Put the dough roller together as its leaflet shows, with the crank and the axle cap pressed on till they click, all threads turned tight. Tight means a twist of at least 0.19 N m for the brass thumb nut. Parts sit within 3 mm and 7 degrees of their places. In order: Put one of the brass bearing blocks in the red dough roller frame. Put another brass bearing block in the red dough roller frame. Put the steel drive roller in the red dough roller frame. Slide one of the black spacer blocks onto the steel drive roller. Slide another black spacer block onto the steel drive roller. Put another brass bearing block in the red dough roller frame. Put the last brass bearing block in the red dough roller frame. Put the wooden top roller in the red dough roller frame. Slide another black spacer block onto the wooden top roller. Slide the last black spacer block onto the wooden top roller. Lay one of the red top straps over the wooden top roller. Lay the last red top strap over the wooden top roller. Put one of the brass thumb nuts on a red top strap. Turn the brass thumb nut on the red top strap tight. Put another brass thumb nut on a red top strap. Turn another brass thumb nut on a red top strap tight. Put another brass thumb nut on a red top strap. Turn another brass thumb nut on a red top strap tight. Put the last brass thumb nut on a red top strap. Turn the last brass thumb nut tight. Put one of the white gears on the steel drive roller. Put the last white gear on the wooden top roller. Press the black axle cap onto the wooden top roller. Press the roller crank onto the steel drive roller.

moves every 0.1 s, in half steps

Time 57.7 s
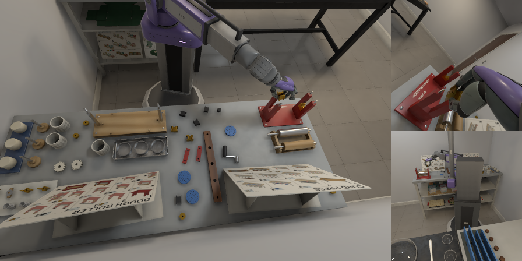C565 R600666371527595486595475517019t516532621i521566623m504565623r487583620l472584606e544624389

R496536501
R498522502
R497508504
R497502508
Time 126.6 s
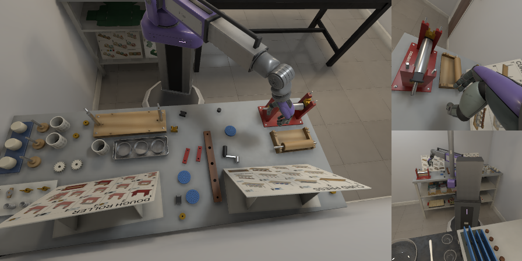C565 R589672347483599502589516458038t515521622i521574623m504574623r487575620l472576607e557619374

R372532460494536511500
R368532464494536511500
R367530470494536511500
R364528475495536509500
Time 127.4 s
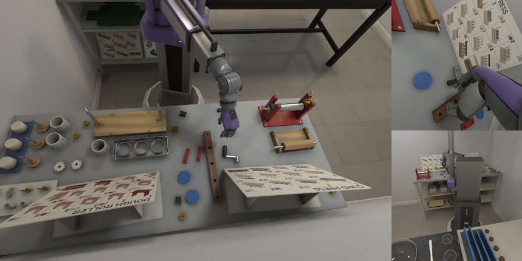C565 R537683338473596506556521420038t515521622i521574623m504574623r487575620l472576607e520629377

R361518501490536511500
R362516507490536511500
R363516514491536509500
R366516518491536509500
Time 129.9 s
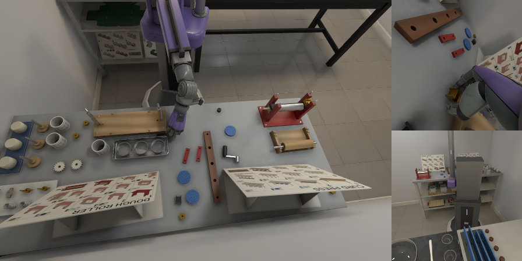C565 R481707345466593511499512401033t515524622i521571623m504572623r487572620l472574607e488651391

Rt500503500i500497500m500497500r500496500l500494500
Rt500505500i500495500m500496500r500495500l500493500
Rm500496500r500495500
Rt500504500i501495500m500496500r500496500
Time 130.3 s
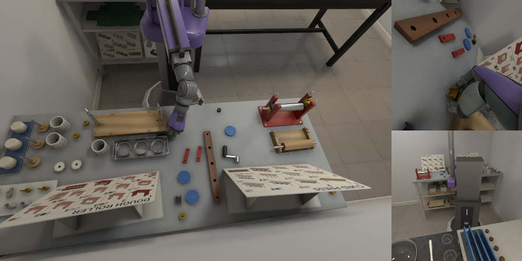C565 R481707345466593511499512401024t515528622i520567623m504567623r487567620l472568607e488651391

Rt500505499m500499500
Rt502517495i500489498m500496499r500497500l500497500
Rt502520493i500488497m500495498r500496500l500496500
Rt502515494
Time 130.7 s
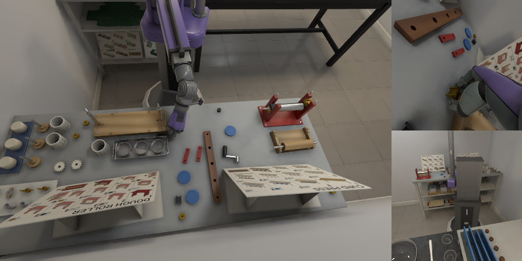C565 R481707346466593511499512401019t515532621i521566623m504566622r488562620l472564607e488651391

Rt501513496i500489498m500494499r500496500l500497500
Rt501511496i499490498m500495499
hold
Rt501509497i500492498m500497499
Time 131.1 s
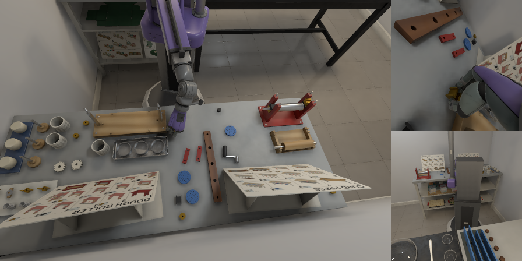C565 R481707345466593511499512401019t515531621i521565623m504565623r487560620l472562607e488651391

Rt501507498i500495499m500498499
Rt501506498r500508500l500507500
Rr501510500l501516500
Rm500499500r500511501l501516499
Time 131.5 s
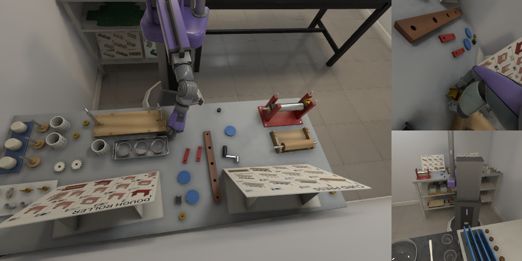C565 R481707345466593511499512401020t515530622i521565623m504565622r488566620l472570608e488651391

Rt501507498r500513500l501513498
Rr499513500l500508498
hold
hold
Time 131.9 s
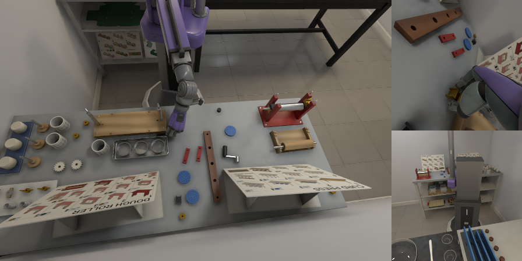C565 R481707345466593511499512401020t515530621i521565623m504565623r487581620l473583606e488651391

hold
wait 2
R500482500502498498500
R508462501502496498500
R533454498502486498500
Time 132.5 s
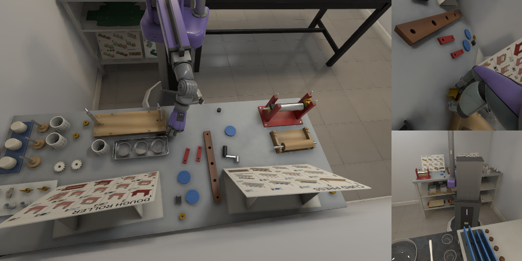C565 R481705345466593512500513401020t515530621i521565623m504565623r487582620l473584606e489648391

R563454498503474496500
R593458499503462492500
R611462503501454492500
R620464506499448492500
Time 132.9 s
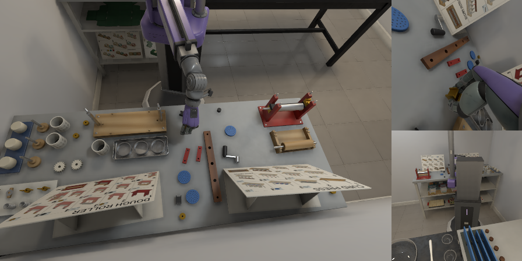C565 R499696345467594505525514404020t515530621i521565623m504565623r487582620l473584606e497640391

R628464509499444490500
R629464514497446490500
R631462520495446489500
R628458525493446489500
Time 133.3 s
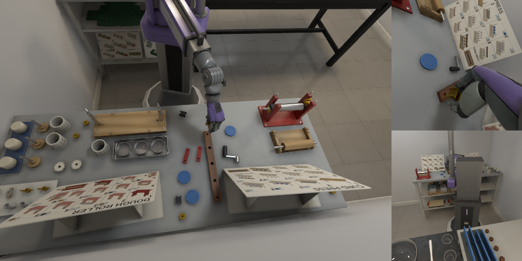C565 R527689346473596491561510421020t515530621i521565623m504565623r487582620l473584606e509635393

R623456527491448489500
R623456531489450488500
R622454537487450488500
R620450541485450488500
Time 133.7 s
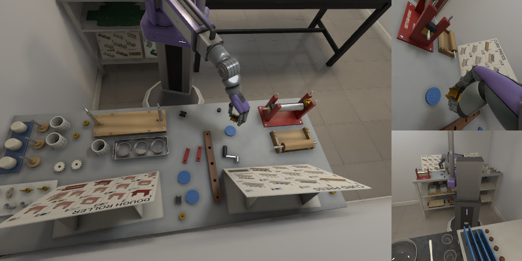C565 R553680352485596476585501448020t515530621i521565623m504565623r487582620l473584606e521630396

R615448544484452488500
R614446550484454488500
R608446551484456486500
R604446553482458485500
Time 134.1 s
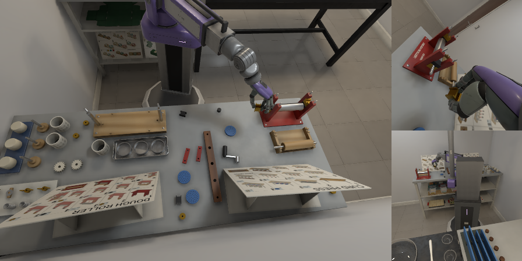C565 R578669360502593462597489479020t515530621i521565623m504565623r487582620l473584606e533625401

R592454551482462485500
R578466547484468488500
R565476541487474488500
R544492530491480491500
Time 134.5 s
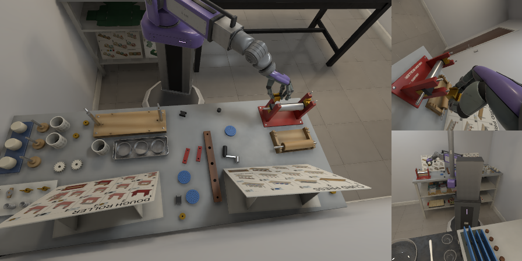C565 R596662369519587454598481504020t515530621i521564623m504565623r487582620l473584606e541623406

R527504522493486493500
R513506512
hold
hold
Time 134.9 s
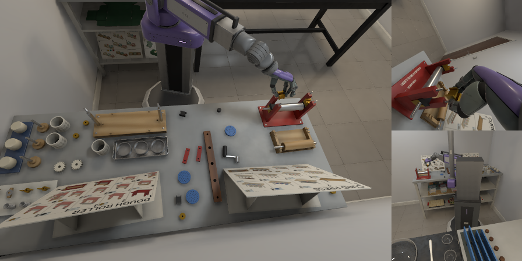C565 R600662372524585453597479510020t515530621i521564623m504565623r487582620l473584606e543625408

hold
R500518500498496502500
R502536500495494505500
R500536500
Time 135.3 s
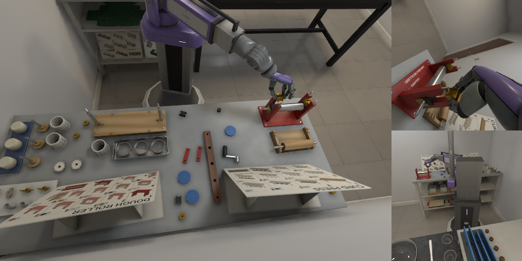C565 R601667372523584452597481513020t515530621i521564623m504565623r487582620l473584606e544628407

R498522502
R497508504
R497500506502498500500
R498496502510496501500
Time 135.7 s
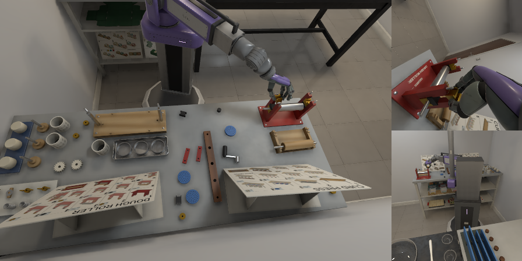C565 R601670373523585453597481514020t515530621i521564623m504565623r487582620l473584606e544630407

R499496496518496502500
R499498494522494503500
R499498494520494503500
R501498496514496502500
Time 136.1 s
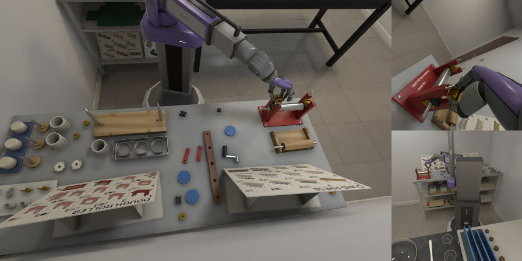C565 R601670372523591466597481515020t515530621i521564623m504565623r487582620l473584606e545628400

R504498499506498503500
R506498501501500510500
R506500501498500518500
R506500501497500522500
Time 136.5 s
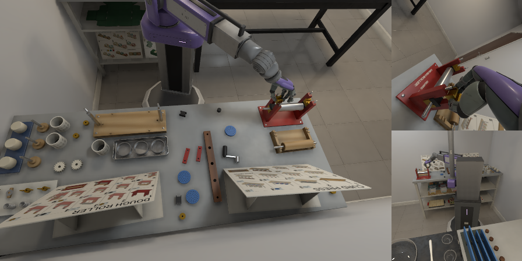C565 R602670371515593467598490515020t515530622i521564623m504565623r487582620l473584606e549626399

R506500501497500524500
R506504503495500524500
R504508503495500522500
R502514502498500514500
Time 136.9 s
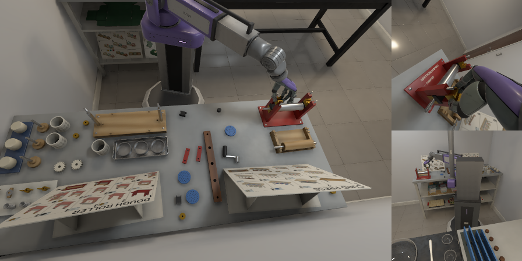C565 R602672372500593464599506515020t515530622i521564623m504565623r487582620l473584606e556623399

R500520502499500506500
R498528502
R498532502
R500524502
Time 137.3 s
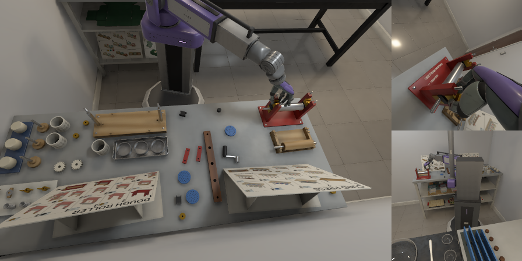C565 R602678372499593464599507515020t516530622i521564623m504565623r487582620l473584606e557627399

R500516500
R498508500
hold
hold
R500498502t500506499i500497500
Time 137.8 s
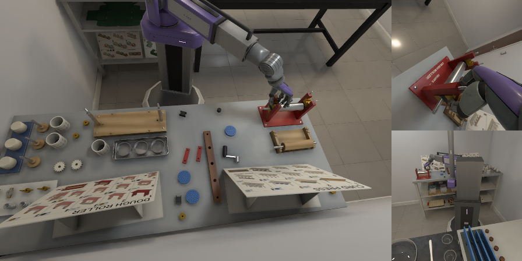C565 R602680372499593464599507515020t516529622i521564623m504564623r487582620l473584606e557630399

Rt500502500i500499500
Rt500500499i500501500m500501500
Rt500500499r500501500l500501500
R498496500t500499500i500501500m500502500r500502500l500502500
Ri500501500m500502500r500502500
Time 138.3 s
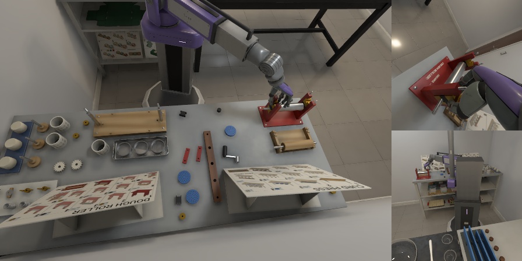C565 R603680372499593464599507515023t516527622i521565623m504566623r487583620l473585606e558630399

R498494500t500497500i500503500m500503500r500504500l500503499
R498494502t500495500i500507500m500505500r500505500l500504499
R498484502t500496500i500506500m500505500r500503500l500502499
R498472502t500499500r501500500
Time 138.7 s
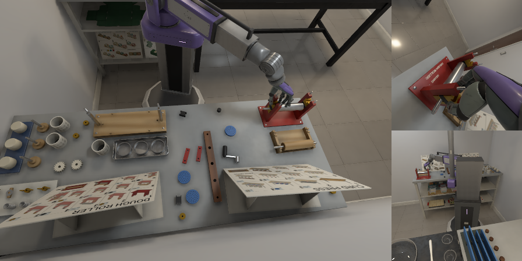C565 R603679372499593464599507515033t515523622i521571624m504571623r487588620l473588604e557628399

R498456500r500498500l500499500
R498444500r500497500l500498501
R498442500
R498450502r500497499l500497501
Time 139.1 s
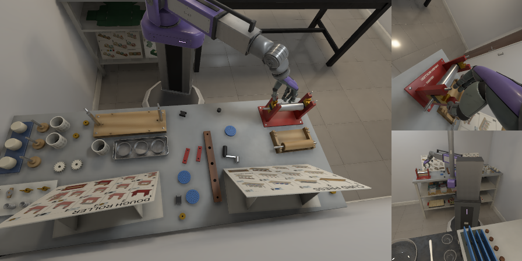C565 R602668372499593464599507515034t515524622i521572623m504572623r487585620l473587605e557620399

R498470502t500499500
Rr500497500l500497501
R498498500r500497500
Rr500497500l500498501
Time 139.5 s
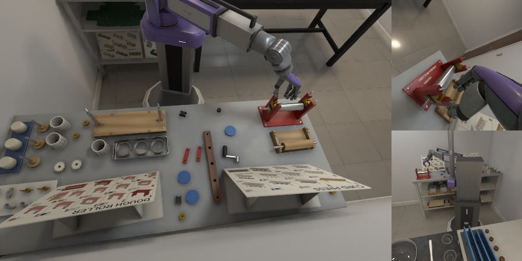C565 R602665372499593464599507515034t515523622i521572623m504572623r487581619l472583606e557617399

Rr500497500l500498501
Rt500499500i500502500
Rt499493501i501510500m500505501r500494499l500498500
Rt499481502i502520499m501516502r501481494l502486501
Rt500473501i503526497m502526501r502465479l505469493
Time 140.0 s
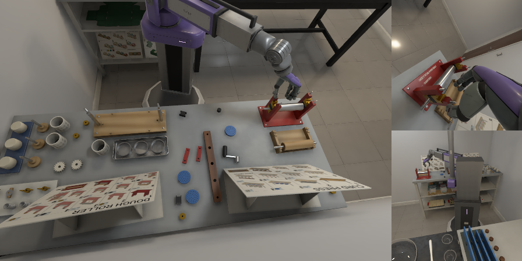C565 R602665372499593464599507515051t514515623i522583623m504579624r488571618l473577607e557617399

Rt501476499i502521496m502526499r503462466l508459476
Rt501485498r503474467l506470469
Rr502489480l504486475
Rl502496489
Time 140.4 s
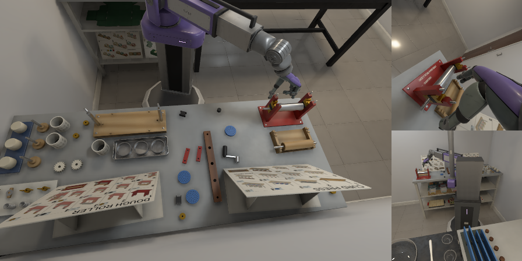C565 R602665372499593464599507515093t515491622i524603619m506604623r491532580l480535578e557617399

Rm500501500r500499498
R496488497500502500500t500504500i500497501m500497500r500500499l502498495
R493472493502504500500t500507500i500494502m500493500
R483466479504514501500t500510500i500491503m500490500
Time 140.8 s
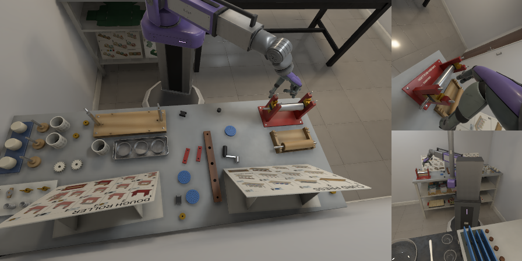C565 R602663371498594465599507514092t515494622i524601620m506601623r491531578l481533572e557615399

R467470461506526499500t500510500i500490503m500489500
R450486441508538497500t500510500i500490502m500489500
R433506426508548497500t499511500i500490501m500489500
R422522419508556497500t500504500i500498500m500498500
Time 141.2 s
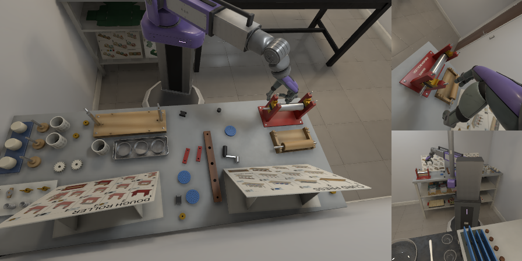C565 R592660360492596472599505489066t515507622i524587623m506587623r491531578l481532571e551612392

R417534416509560495500t501517499i499492501m500493499r500499497l501500497
R411540415509560491500t500497500i500498500m500497500r500500499l501500500
R408542417507560491500t500497500i500497500r500500501
R406542421505560491500t499497500i501501499r500500501
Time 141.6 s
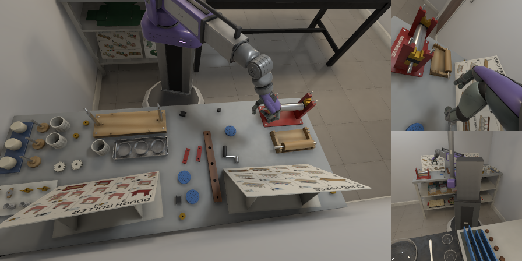C565 R574668343487598484586503449058t515510622i523583624m506583623r491531578l482532570e540619383

R407540429503556490500
R412536437501552490500t500510499i500499500m500495499r500500499l501500499
R420530447501544490500t500501500i500499500m501500500r499500500l501500500
R433526457501536492500t500498500m500502500
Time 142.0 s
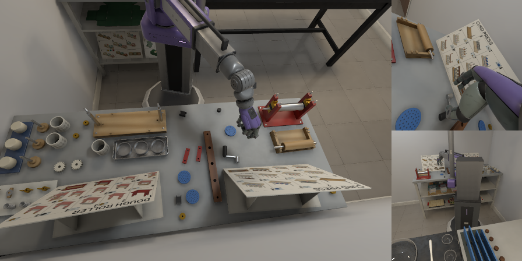C565 R556676330490599491562499421051t515516622i524583623m506580623r491531578l482532570e528626376

R446518466499528494500i500501500m500503500
R463512479499520496500i500501500
hold
Rr501500499
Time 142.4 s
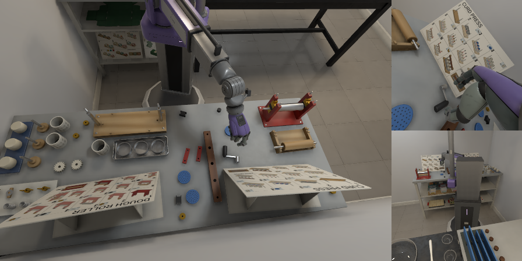C565 R549679325492599492550497413056t515512622i524583623m506583623r491531578l482532570e523629374

hold
R498498502
hold
B499504500
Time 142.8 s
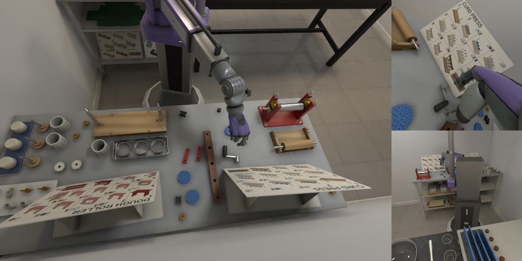C565 R549679325492599492550497413056t515512622i524583623m506583623r492531578l482532570e523629374

B497510500
B495518500
B493525500
B491532501
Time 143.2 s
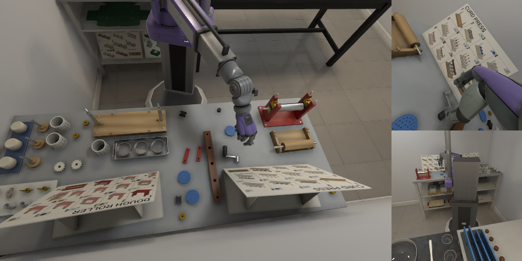C565 R558679326492599492550497413056t515512622i524583623m506583623r492531578l482532570e531629374

B489538501
B487544500
B486548500
B485553501
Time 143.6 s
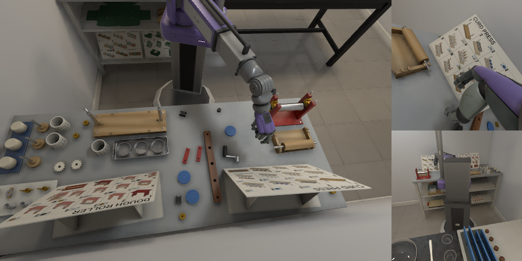C565 R578679329492599492550497413056t515512622i524583623m506583623r492531578l482532570e550629377

B484556501
B483558501
B482560501
B483560500
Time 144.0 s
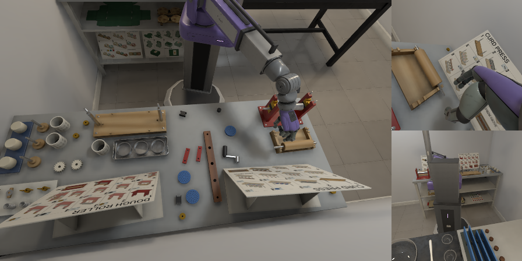C565 R604679332492599492550497414056t515512622i524583623m506583623r492531578l482532570e575629380

B483560500
B483558501
B484555501
B485552501
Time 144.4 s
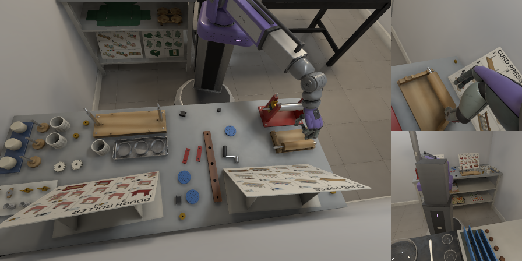C565 R629679336492599492550497414056t515512622i524583623m506583623r492531578l482532570e601629384

B486548500
B487543500
B489538500
B491531501
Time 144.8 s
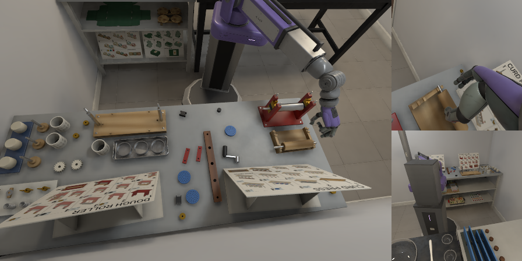C565 R646679338492599492550497414056t515512622i524583623m506583623r492531578l482532570e620629386

B494523501
B496516500
B497509500
hold
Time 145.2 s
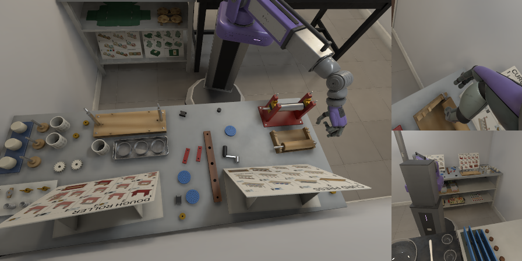C565 R654679339492599492550497414056t515512622i524583623m506583623r492531578l482532570e628629387

hold
hold
hold
hold
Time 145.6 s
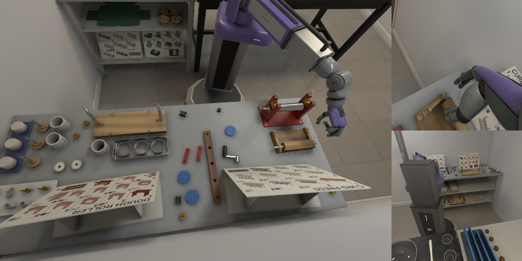C565 R654679339492599492550497414056t515512622i524583623m506583623r492531578l482532570e628629387

hold
R481502489500510498500
R463506477499520494500
R444510466499530490500
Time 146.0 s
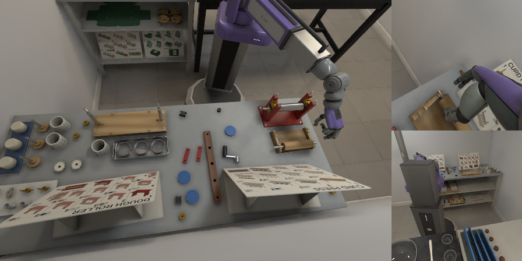C565 R649680336494600492542495409056t515512622i524583623m506583623r492531578l482532570e626630386

R435516461500536488500
R433522461497536490500
R438528463497532490500
R455530476497522494500
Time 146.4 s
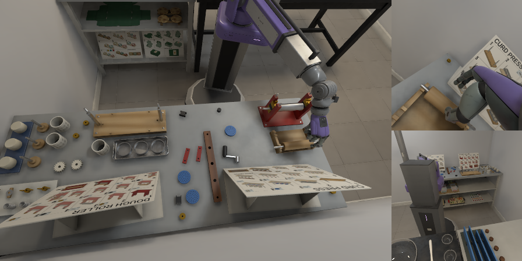C565 R638685329500600493521493402056t515512622i524583623m506583623r492531578l482532570e618635382

R473528488499512496500
R488516498498506500500
R496504499
R498498502
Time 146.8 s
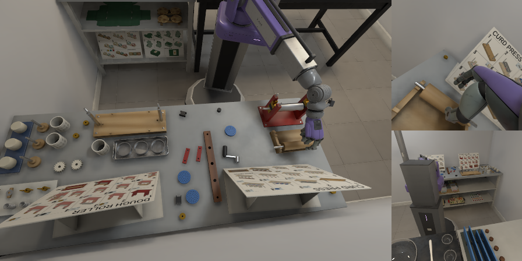C565 R634689327501600491515491401056t515512622i524583623m506583623r492531578l482532570e616639381

hold
hold
hold
R490514503t500502500i500498500m500498500
R481530504t500504500
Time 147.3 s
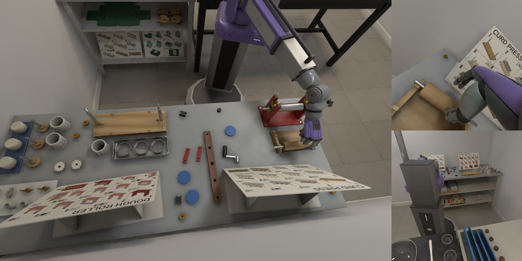C565 R633691327501600491515491401054t515513622i524582623m506582623r492531578l482532570e616640381

R484546502t501514498i499493500m500493499r500499497l501500498
R494552501500500498500t500501500i500499500m500499500r499500500l500501500
R500546502t500507499i500495500m500496500r500500498l500500499
R500532502t499494501i500502500m500502501r500500501l500500502
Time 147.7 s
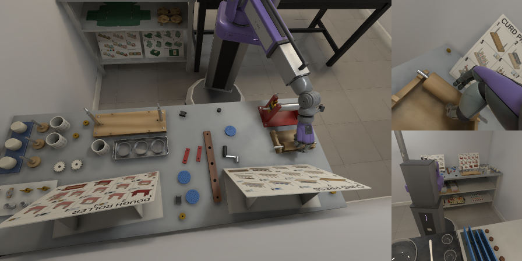C565 R632701327502600492515491401043t515520621i524578623m506578623r491531577l482532569e614649381

R497516504i500502500
R498504502t500494500
Rt500498500m500501500
hold
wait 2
